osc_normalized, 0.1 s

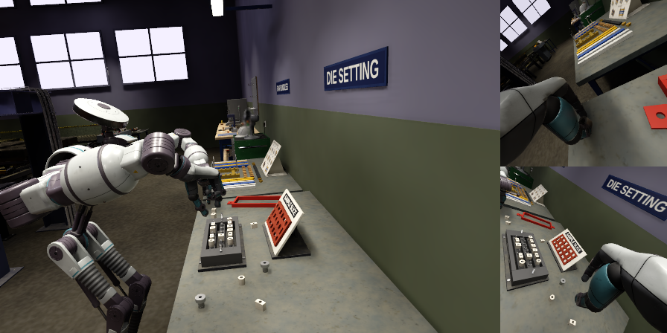R 775 -506 1183, 12 16 -98, 57 79 20, 16, tips 21 33 153, 23 84 155, 9 54 93. L 446 452 879, -2 4 -100, 39 -92 -4, 7, tips 21 -37 153, 24 -74 154, 9 -54 89. Base. Camera 1060 -1370 1497, -17 96 -22, 98 16 -8

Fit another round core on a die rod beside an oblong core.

[0.000, 0.000, 0.000, 0.000, 0.000, 0.000, 0.74, 0.000, 0.000, 0.000, 0.000, 0.000, 0.000, 0.000, 0.000, 0.000, 0.003, -0.011, 0.040, 0.000, 0.000, -0.007, 1.00, 0.000, 0.000, 0.000, 0.000, 0.000, 0.000, 0.000, 0.000, -0.008, 0.000, 0.000, 0.000]
